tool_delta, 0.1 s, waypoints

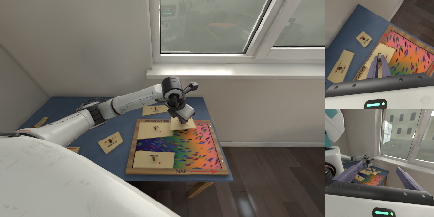R 435 63 -89, -47 14 87, 88 8 46, 128. L 101 455 357, 27 93 24, 65 0 -76, 12. Base. Head 26 46. Camera 532, 0 72 70, 100 0 0

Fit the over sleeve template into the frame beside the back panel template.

R501500500 L506518510500501499488 B500500500 E499499
